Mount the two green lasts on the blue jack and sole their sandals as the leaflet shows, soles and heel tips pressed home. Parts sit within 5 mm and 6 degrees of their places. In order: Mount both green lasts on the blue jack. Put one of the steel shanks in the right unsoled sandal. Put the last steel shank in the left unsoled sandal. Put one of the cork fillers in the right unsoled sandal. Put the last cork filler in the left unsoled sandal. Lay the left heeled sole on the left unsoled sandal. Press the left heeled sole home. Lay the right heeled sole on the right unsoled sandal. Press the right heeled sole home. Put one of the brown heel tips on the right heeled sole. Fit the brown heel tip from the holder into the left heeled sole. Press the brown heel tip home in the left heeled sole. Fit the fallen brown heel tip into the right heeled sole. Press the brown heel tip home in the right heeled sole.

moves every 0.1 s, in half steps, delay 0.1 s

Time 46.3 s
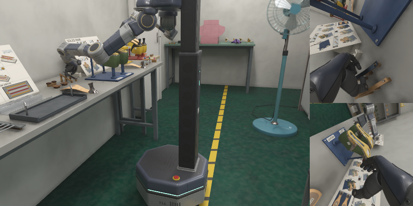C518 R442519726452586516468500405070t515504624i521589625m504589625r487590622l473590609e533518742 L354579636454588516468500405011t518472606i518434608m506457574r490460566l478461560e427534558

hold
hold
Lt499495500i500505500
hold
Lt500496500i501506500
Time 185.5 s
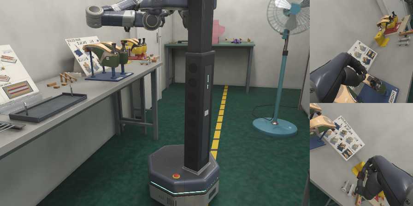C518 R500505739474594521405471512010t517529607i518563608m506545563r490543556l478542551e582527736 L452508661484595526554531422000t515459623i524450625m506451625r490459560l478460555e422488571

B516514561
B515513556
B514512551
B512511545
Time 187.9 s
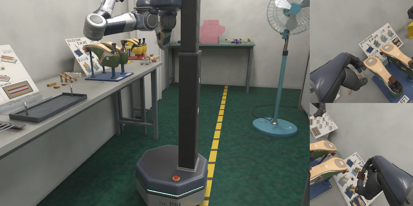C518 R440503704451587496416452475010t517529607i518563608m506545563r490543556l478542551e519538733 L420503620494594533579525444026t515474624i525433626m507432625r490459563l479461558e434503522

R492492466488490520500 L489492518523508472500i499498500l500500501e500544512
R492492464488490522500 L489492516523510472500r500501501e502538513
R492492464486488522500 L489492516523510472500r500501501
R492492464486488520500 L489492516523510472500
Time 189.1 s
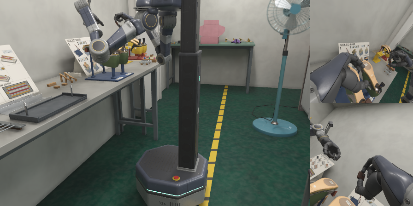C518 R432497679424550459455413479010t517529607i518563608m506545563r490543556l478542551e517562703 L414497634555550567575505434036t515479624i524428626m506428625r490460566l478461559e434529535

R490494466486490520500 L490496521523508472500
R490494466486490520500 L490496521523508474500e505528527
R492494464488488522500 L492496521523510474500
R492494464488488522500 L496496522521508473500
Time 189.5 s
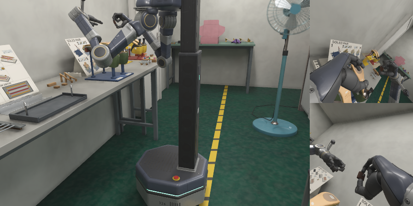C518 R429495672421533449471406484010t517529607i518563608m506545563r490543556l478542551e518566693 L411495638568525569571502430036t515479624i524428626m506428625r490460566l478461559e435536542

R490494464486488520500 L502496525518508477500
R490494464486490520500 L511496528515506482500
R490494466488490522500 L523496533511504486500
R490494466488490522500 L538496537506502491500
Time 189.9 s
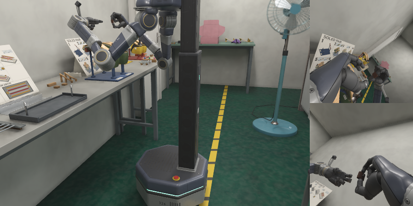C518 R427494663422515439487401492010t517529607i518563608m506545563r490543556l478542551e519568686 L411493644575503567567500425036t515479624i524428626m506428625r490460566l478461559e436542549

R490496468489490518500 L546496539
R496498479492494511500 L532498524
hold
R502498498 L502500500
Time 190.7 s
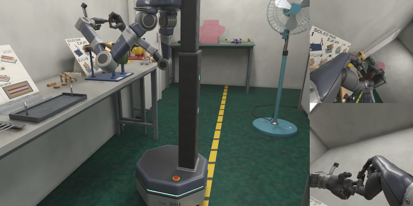C518 R424492657425500434500400499010t517529607i518563608m506545563r490543556l478542551e518569684 L419493651575498566566499425036t515479624i524428626m506428625r490460566l478461559e437545552

L502498502
R504498501
R504498501
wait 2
L515496507500500502500e496496497
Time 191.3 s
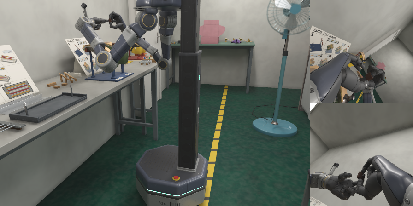C518 R425492657425500434500400499010t517529607i518563608m506545563r490543556l478542551e518569684 L419493651575498566566499425036t515479624i524428626m506428625r490460566l478461559e437545552

L524494514e496496499
L525494517500500502500e498498502
L523496516
L521498516
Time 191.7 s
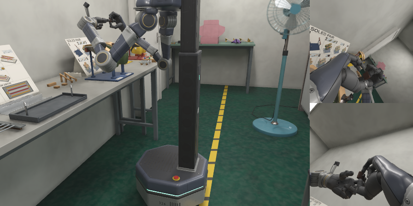C518 R425492657425500434500400499010t517529607i518563608m506545563r490543556l478542551e518569684 L422492654575499566566500425036t515479624i524428626m506428625r490460566l478461559e437544552

L518500513
L513500508
hold
hold
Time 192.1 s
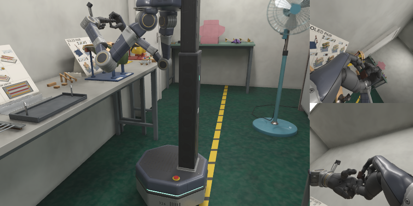C518 R425492657425500434500400499010t517529607i518563608m506545563r490543556l478542551e518569684 L425492657575499566566500425036t515479624i524428626m506428625r490460566l478461559e437544553

hold
Lt500495500i500506500m500505500
hold
Lt500495500i500506500m500505500
Lt500496500i500506500m500505500
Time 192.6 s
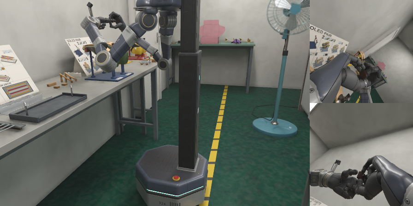C518 R425492657425500434500400499010t517529607i518563608m506545563r490543556l478542551e518569684 L425492657575499566566500425027t515475624i524433626m506432625r490460566l478461559e437544553

Lt500496500i500506500m500504500
Lt500496500i500501500m500505500
Lt500498499i499503499m500501499
Lt501491497i499506498m500503498r500500498l501499499
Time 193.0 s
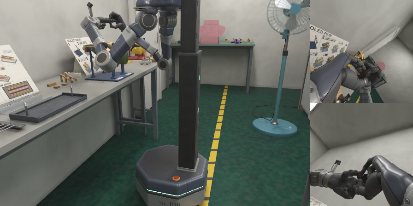C518 R425492657425500434500400499010t518529607i518563608m506545563r490543556l478542551e518569684 L425492657575499566566500425021t515472625i524436626m506436626r490460566l478461559e437544553

Lt501485495i499509497m500506497r500500497l501500497
Lt501484495i499510497m500507497r500500497l501500497
Lr500500497l501500497
Li498510497m499507498r500500497
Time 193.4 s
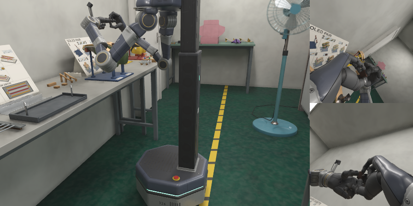C518 R425492657425500434500400499010t518529607i518563608m506545563r490543556l478542551e518569684 L425492657575499566566500425018t515470624i524437625m507436624r490460563l479461556e437544553

Lr500500497l500500498
Lr500500497l500500498
hold
Rt500503499i501497499 Lm500507497r500499497l500499498
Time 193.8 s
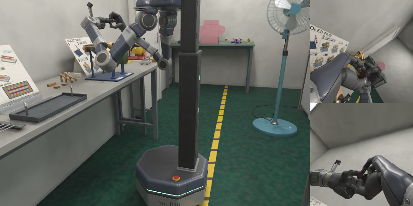C518 R425492657425500434500400499010t518529607i518563608m506545563r490543556l478542551e518569684 L425492657575499566566500425018t515470624i524437625m506437625r490460560l479461554e437544553

Rt499500500i500499500
Rt500498500i500501500
Rt500497500i500503500 Lr499499499l500499499
Rt500496500i500504499
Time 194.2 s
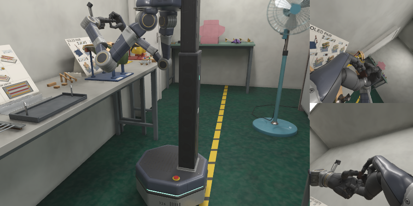C518 R425492657425500434500400499012t518528607i518564608m506545563r490543556l478542551e518569684 L425492657575499566566500425018t515470624i524437625m506437625r490459557l479460552e437544553

Rt499493500i499508500m500499503r500499502l500499501
Ri499507500m500500506r500497503l501498505 Lr500499499l500499499
Rt499497499i499504500m500500506r500498506l500499503
Rm500500506r500499504l501498505
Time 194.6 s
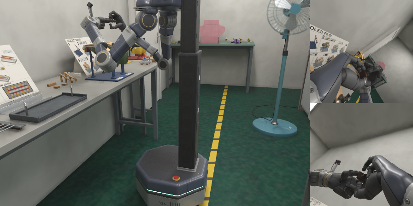C518 R425492657425500434500400499023t517521607i517573608m506544567r490540558l478541554e518569684 L425492657575499566566500425018t515470624i524437625m506437625r490458556l478458551e437544553

Rm500499505l500500503
Rr500500502
Rm500500502r500500502l500500502
R509498504r500500502
R520498514r500500502
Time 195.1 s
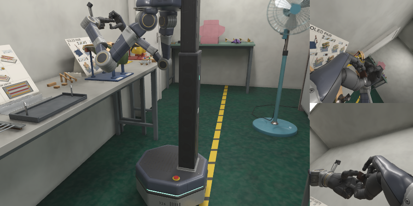C518 R425492657425500434500400499023t516521606i517573608m506543573r490540563l478540558e518569684 L425492657575499566566500425018t515470624i524437625m506437625r490458556l478458551e437544553

R527500521r500500502
R528500525502500500500l501499501
R526502527506500499500r500500501
R521506530511500496500e503498519
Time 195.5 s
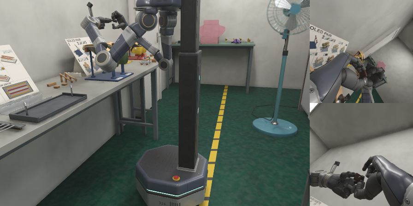C518 R429492661425501434500400499023t516521606i517573608m506544574r490540565l479539559e520569681 L425492657575499566566500425018t515470624i524437625m506437625r490458556l478458551e437544553

R518508536517500495500e496494534
R517510542526500492500e488490545
R514512545530500491500e484486556
R510516548532500490500e486480565
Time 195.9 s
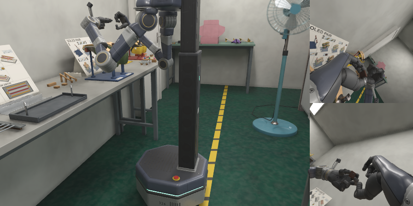C518 R433494669425512435496401486023t516521606i517573608m506544574r490540566l479539560e520568687 L425492657575499566566500425018t515470624i524437625m506437625r490458556l478458551e437544553

R510516548533500488500
R510516546535500488500
R510516546535500488500
R510516548535500488500
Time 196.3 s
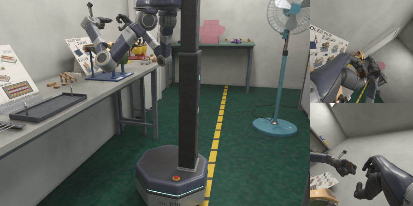C518 R435499680427534441488408462023t516521606i517573608m506544574r490540566l479539560e517563701 L425492657575499566566500425018t515470624i524437625m506437625r490458556l478458551e437544553

R510516546535500488500
R508516544535500488500
R508516544535500488500
R508518546535500488500
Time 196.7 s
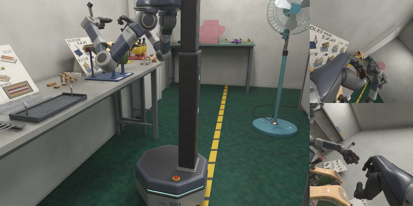C518 R436504691431555452480423440023t516521606i517573608m506544574r490540566l479539560e516556714 L425492657575499566566500425018t515470624i524437625m506437625r490458556l478458551e437544553

R508518546534500490500e505458550
R508518544534500490500
R508518544535500488500
R508518544535500488500
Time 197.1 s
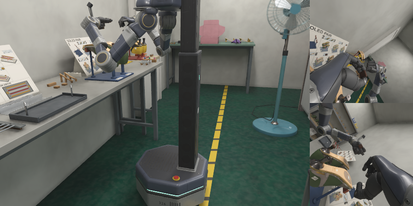C518 R438509702436571469474442422023t516521606i517573608m506544574r490540566l479539560e517547725 L425492657575499566566499425018t515470624i524437625m506437625r490458556l478458551e437544553

R508518544535502488500
R509518542535502488500
R509518542535500488500
R508518544535500488500
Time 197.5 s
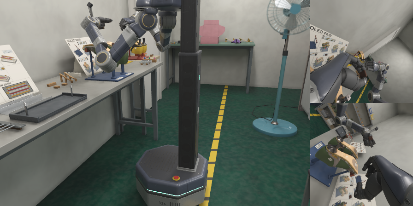C518 R440513713444582489470467411023t516521606i517573608m506544574r490540566l479539560e518539732 L425492657575499566566500425018t515470624i524437625m506437625r490458556l478458551e437544553

R508518544535500488500e516460525
R509520542535500488500e528454527
R508516534528500493500e525464521
hold
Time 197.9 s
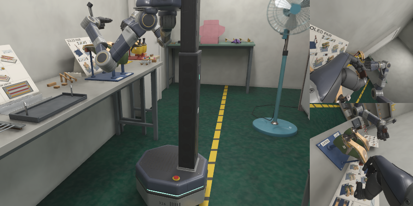C518 R442518724451587511468494405023t516521606i517573608m506544574r490540566l479539560e521530737 L425492657575499566566500425018t515470624i524437625m506437625r490458556l478458551e437544553

hold
R501498496500500500500
hold
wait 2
R501500494
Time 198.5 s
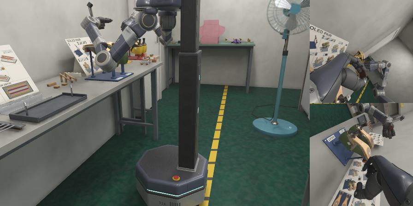C518 R442519726452586516468500405023t516521606i517573608m506544574r490540566l479539560e523528738 L425492657575499566566500425018t515470624i524437625m506437625r490458556l478458551e437544553

R499500494
hold
hold
hold
L513506504488496510500
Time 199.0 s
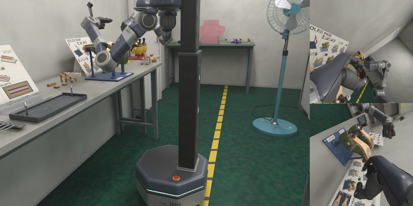C518 R442519726452586516468500405023t516521606i517573608m506544574r490540566l479539560e523529738 L425492657575499566566500425018t515470624i524437625m506437625r490458556l478458551e437544553

L523512510476492518500
L525512511472490521500
L525512511472490521500
L523512510472490521500e465436481
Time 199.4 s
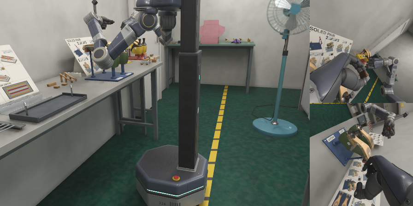C518 R442519726452586516468500405023t516521606i517573608m506544574r490540566l479539560e523529738 L429495659571516568570496428018t515470624i524437625m506437625r490458556l478458551e432538550

L521512510472490521500
L521510508470490521500
L523512510470490521500
L523512510472490521500
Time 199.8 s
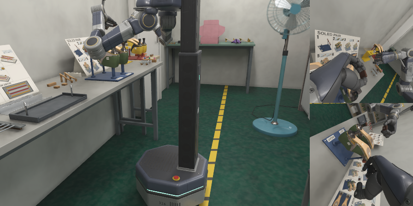C518 R442519726452586516468500405023t516521606i517573608m506544574r490540566l479539560e523529738 L433499662561542567576493435018t515470624i524437625m506437625r490458556l478458551e425524547

L523512510472490519500
L521514510472490519500
L521514510472490521500
L521514510472490521500e482416542
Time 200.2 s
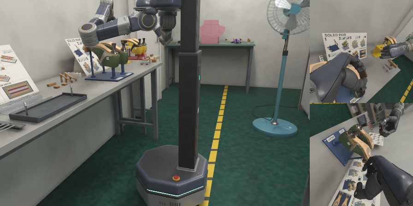C518 R442519726452586516468500405023t516521606i517573608m506544574r490540566l479539560e523529738 L436503664548564560582492443018t515470624i524437625m506437625r490458556l478458551e419508552

L520516512472490521500e487416548
L520516512472490521500e492422555
L521516510472490521500
L519518509470490521500
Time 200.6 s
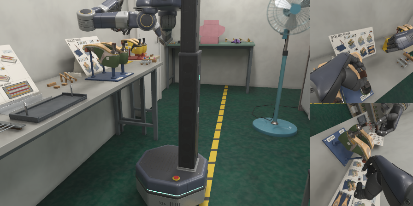C518 R442519726452586516468500405023t516521606i517573608m506544574r490540566l479539560e523528738 L440507667532582547587494451018t515470624i524437625m506437625r490458556l478458551e416490562

L519518509470490521500
L517520509472490519500
L517522509472490519500
L515524507472490521500e524454571
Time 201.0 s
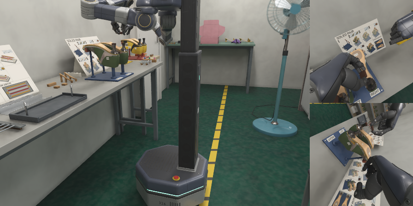C518 R442519726452586516468500405023t516521606i517573608m506544574r490540566l479539560e523528738 L443512668515595529591498459018t515470624i524437625m506437625r490458556l478458551e417477577

L513526506472492521500e528462570
L513530506474492518500e525478565
L511532504479492515500e522490559
L506522501488496510500
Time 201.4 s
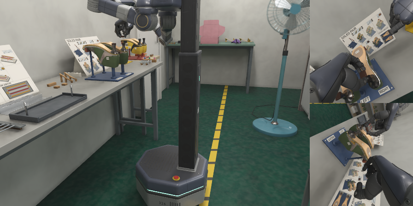C518 R442519726452586516468500405023t516521606i517573608m506544574r490540566l479539560e523529738 L445518670500600509594504465018t515470624i524438625m506437625r490458556l478458551e423469593

hold
hold
hold
hold
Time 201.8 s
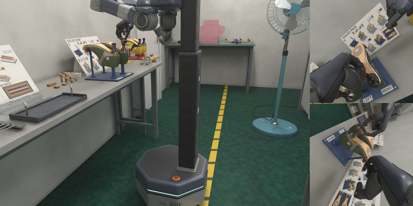C518 R442519726452586516468500405023t516521606i517573608m506544574r490540566l479539560e523528738 L445521670495600503594506466018t515471624i524437625m506437625r490458556l478458551e425468598

hold
L501506494503500496500
L501512492505500495500
L501514492505500495500
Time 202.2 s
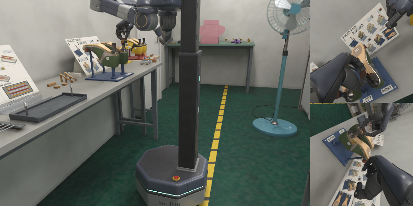C518 R442519726452586516468500405023t516521606i517573608m506544574r490540566l479539560e523528738 L445522670496600504594505467018t515471624i524437625m506437625r490458556l478458551e424469597

L501514494
L501514496t503485496i499509497m499507497r500499500
L502512498
L502510498
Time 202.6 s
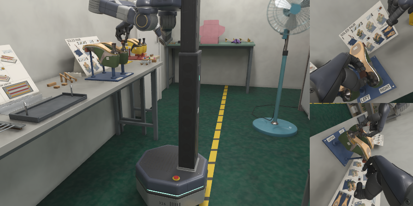C518 R442519726452586516468500405023t516521606i517573608m506544574r490540566l479539560e523528738 L445525669498600507594504467018t515471624i524437625m506437624r490457556l478458551e423471596

hold
hold
L503506496t501488497i499506498m500504499
L503504496t500496499i500502499m500501499
